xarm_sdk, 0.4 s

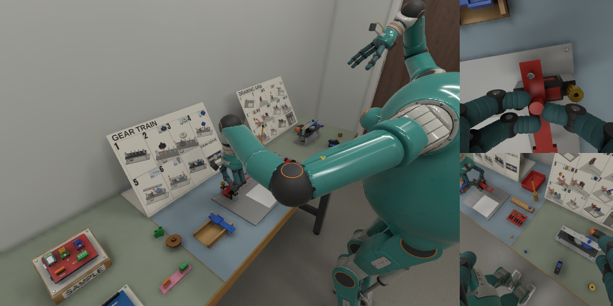R 287 -199 405, 45 44 -78, 61 -79 -9, 126, tips 0 -75 146, 12 74 147, -12 74 147. L 464 397 60, -1 0 -100, 98 -21 -1, 5, tips 0 14 130, 12 -14 131, -12 -2 127. Base. Camera 31 897 589, 57 -64 -51, -76 -65 -2
right.set_servo_cartesian([287.0, -199.0, 405.3, -173.1, -38.4, 33.3])
right.set_gripper_position(850)
right.move_thumb(0.0, -74.9, 145.6)
right.move_index(11.5, 73.6, 146.7)
right.move_middle(-11.5, 73.6, 146.7)
left.set_servo_cartesian([464.4, 397.5, 60.0, -179.6, 0.2, 77.8])
left.set_gripper_position(32)
left.move_thumb(0.0, 13.6, 129.8)
left.move_index(11.5, -13.8, 131.5)
left.move_middle(-11.5, -2.5, 126.9)
base.move(0.0, 0.0, 0.0)

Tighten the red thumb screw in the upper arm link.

right.set_servo_cartesian([287.2, -198.7, 405.7, -173.2, -38.4, 33.3])
left.set_servo_cartesian([468.3, 399.0, 59.8, -179.2, -0.1, 125.1])
left.set_gripper_position(97)
left.move_thumb(0.0, 17.6, 129.9)
left.move_index(11.5, -15.4, 130.5)
left.move_middle(-11.5, -13.8, 129.9)
base.move(0.1, 0.0, 0.0)
